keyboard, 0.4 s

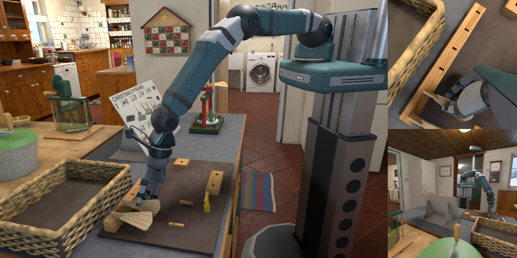R -156 427 616, -39 65 -65, 18 75 64, 5, tips 15 37 125, 21 56 126, 4 57 125. Base. Camera 479, -1 34 94, 100 3 0

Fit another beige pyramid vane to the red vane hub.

> r2 x5 thumb 0 5 -2 index 0 -4 -1 middle 0 -2 -1
